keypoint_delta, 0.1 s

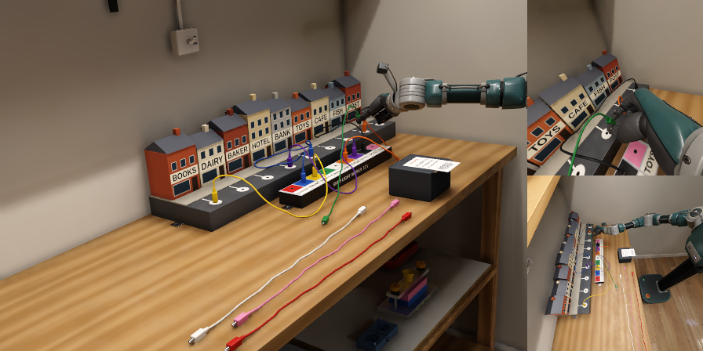R 253 432 1732, -73 59 35, 38 -8 92, 0, tips 15 37 125, 16 58 126, 7 45 62, -10 43 56, -22 42 51. Base. Camera 550, -3 32 95, 100 8 0

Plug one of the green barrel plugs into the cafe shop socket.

R499527498493481514491483505t502515495i502485494m500500500r500500500l501500501 B500500500
